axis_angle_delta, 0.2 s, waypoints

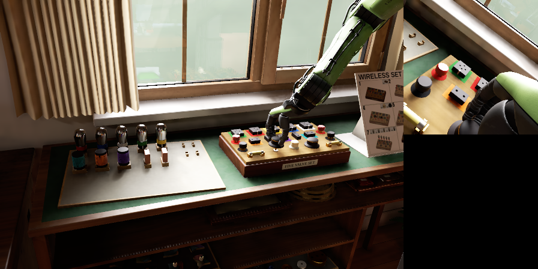R 165 -483 99, 3 0 -100, 9 -100 1, 28, tips 14 25 124, 24 67 125, 6 69 125, -10 43 56. Base. Camera 719 368 569, -30 -85 -43, -95 32 3

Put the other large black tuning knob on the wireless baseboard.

position: 0.0 0.1 -0.4; rotation: -0.42 0.56 -0.71 0.7; gripper: 1.3; thumb: 0.2 2.5 -0.8; index: -0.1 -1.2 -0.4; middle: 0.0 -1.3 -0.5; ring: 0.0 -0.1 0.1
